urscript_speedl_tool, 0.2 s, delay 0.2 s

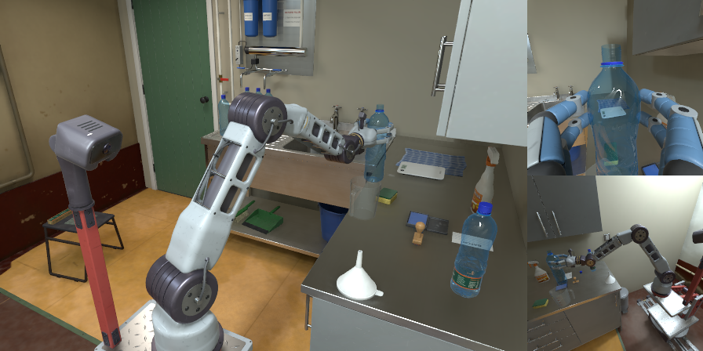R 402 351 1253, 67 -7 73, 74 0 -68, 68, tips 18 -44 147, 18 40 146, -18 40 146, -18 -42 147. Base. Camera 1638, 0 39 92, 100 1 0

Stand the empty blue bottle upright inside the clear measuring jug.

speedl(in_tool([-0.182, -0.047, 0.030, 0.00, 0.00, 0.00]), a=5)
rq_move(147)
set_thumb([0.000, 0.000, 0.000])
set_index([0.000, 0.000, 0.000])
set_middle([0.000, 0.000, 0.000])
set_ring([0.000, 0.000, 0.000])
set_base([0.000, 0.000, 0.00])
